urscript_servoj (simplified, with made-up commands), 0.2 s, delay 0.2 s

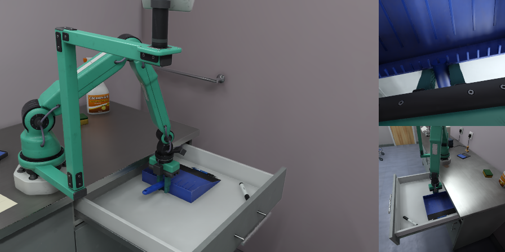R joints 23 50 113 17 -28, 376 -162 22, 0 0 -100, 9 -100 0, 22. Camera -476 -976 758, 71 59 -38, 65 -76 5
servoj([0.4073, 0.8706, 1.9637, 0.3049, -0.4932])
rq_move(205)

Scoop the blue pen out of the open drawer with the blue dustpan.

servoj([0.3655, 0.9078, 1.8456, 0.3762, -0.4525])
rq_move(255)
